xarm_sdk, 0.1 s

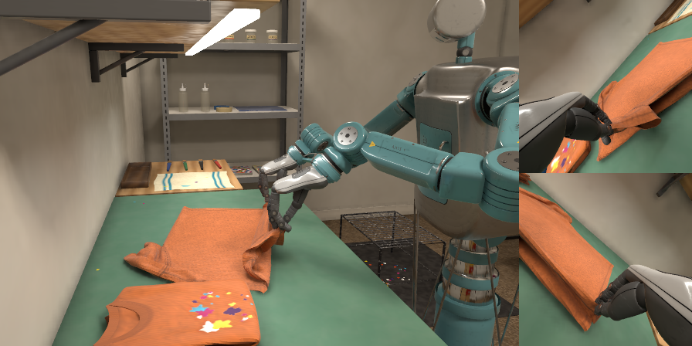R 584 -85 45, 17 0 -99, 99 -1 17, 0, tips 15 40 125, 22 51 126, 4 45 123. L 564 280 97, 15 0 -99, -99 2 -15, 0, tips 16 -51 123, 20 -65 125, 5 -39 121. Base. Camera 628 1109 414, -1 -97 -24, -100 1 0
right.set_servo_cartesian([583.9, -85.1, 44.9, 170.4, -0.1, 89.6])
right.set_gripper_position(0)
right.move_thumb(15.3, 39.9, 125.3)
right.move_index(22.1, 51.3, 126.0)
right.move_middle(3.7, 44.8, 123.2)
left.set_servo_cartesian([563.9, 279.6, 97.2, -171.1, 0.1, -91.3])
left.set_gripper_position(0)
left.move_thumb(16.4, -51.3, 122.9)
left.move_index(20.1, -65.0, 125.1)
left.move_middle(5.2, -39.1, 120.9)
base.move(0.0, 0.0, 0.0)

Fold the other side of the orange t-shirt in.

right.set_servo_cartesian([574.0, -83.9, 45.4, 171.9, -0.1, 89.6])
right.move_thumb(19.4, 72.7, 108.6)
right.move_index(18.8, 27.8, 114.5)
right.move_middle(4.7, 39.8, 119.6)
left.set_servo_cartesian([533.4, 280.7, 95.2, -173.1, 0.1, -94.3])
left.move_thumb(18.8, -75.8, 109.6)
left.move_index(19.7, -45.7, 118.5)
left.move_middle(4.6, -37.7, 120.1)
base.move(0.0, -0.1, 0.0)
